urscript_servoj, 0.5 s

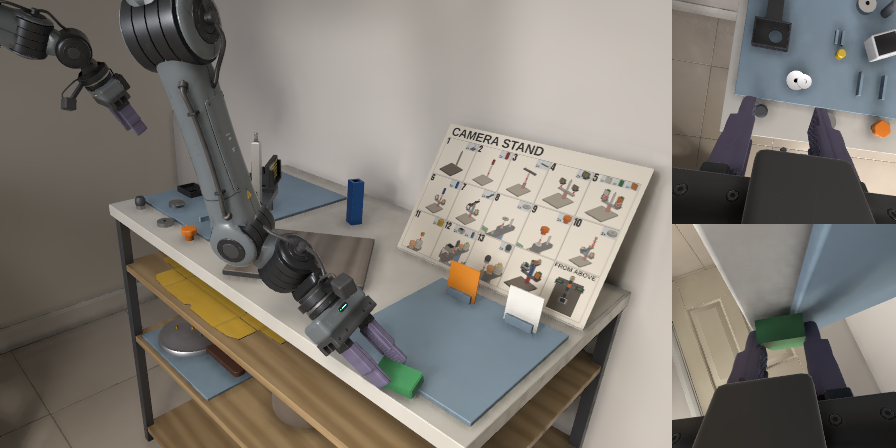R joints 7 11 -29 14 41 -16 -78, 280 -530 27, 31 -73 -61, 95 19 25, 35. L joints -41 16 0 114 -6 -40 19, 290 299 218, 53 0 -85, 0 -100 0, 48. Torso joints 761. Base. Camera -207 -917 511, 64 66 -39, 73 -68 4
servoj([0.1186, 0.1883, -0.5119, 0.2431, 0.7154, -0.2765, -1.3536]) # right
rq_move(160) # right
servoj([-0.7205, 0.2844, -0.0040, 1.9881, -0.0962, -0.6975, 0.3382]) # left
rq_move(124) # left
set_torso([0.761])
set_base([0.000, 0.000, 0.0000])

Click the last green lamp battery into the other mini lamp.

servoj([-0.1112, 0.2378, -0.2467, 0.7462, 0.7552, -0.3404, -1.7081]) # right
rq_move(255) # right
set_base([0.000, 0.000, 0.0005])
